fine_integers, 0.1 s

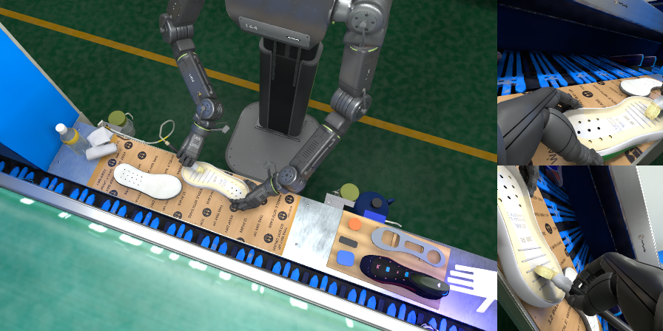R 415 -193 66, 30 -38 -88, 95 16 26, 10, tips 13 29 104, 18 52 105, 3 50 105, -11 47 102, -23 47 92. L 449 3 26, -14 -75 -65, -98 18 -1, 70, tips 13 2 104, 18 -80 106, 4 -81 105, -10 -80 102, -23 -79 90. Base. Camera 781 188 1252, -33 -14 -93, -34 94 -2
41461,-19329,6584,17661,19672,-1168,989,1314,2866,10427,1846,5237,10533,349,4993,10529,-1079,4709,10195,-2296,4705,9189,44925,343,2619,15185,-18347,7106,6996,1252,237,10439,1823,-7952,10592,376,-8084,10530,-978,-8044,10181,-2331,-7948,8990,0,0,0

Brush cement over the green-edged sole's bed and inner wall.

41466,-19116,6485,17668,19707,-1138,0,1130,4943,9561,1741,3847,10030,339,4480,10293,-1052,4539,10121,-2288,4677,9181,44914,281,2546,15189,-18296,7087,5529,1451,-1162,10539,1799,-7183,10680,353,-7771,10535,-1078,-7744,10281,-2561,-7865,9009,2,4,1
